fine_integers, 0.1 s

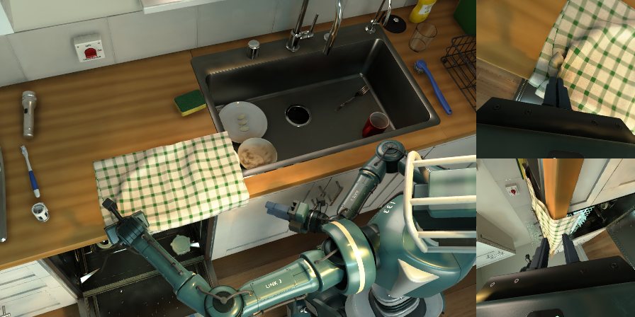R 297 278 936, 66 68 -31, -21 -23 -95, 27. L 381 715 931, 48 12 -87, 21 -98 -1, 2. Camera -150 671 2241, 43 -24 -87, -33 -94 9
29665,27802,93581,-17843,7153,-5222,2651,38101,71502,93119,-29569,-3100,-7798,212

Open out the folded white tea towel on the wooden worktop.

29676,27842,93558,-17849,7161,-5243,2651,38166,71381,92879,-29644,-3081,-7736,0
